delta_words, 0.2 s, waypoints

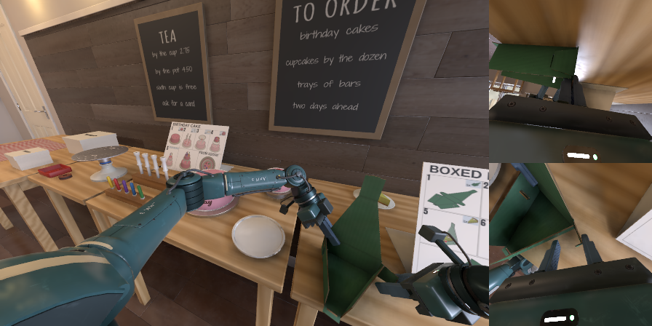R 333 397 235, -20 82 54, 94 -1 35, 42. L 253 376 339, 53 72 -45, 64 1 77, 2. Base. Head 32 23. Camera 431, 0 39 92, 100 0 0

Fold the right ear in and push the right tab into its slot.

R left 11 near 1 cw 6 close 1 L right 0 tipaway 0 open 3 B500500500
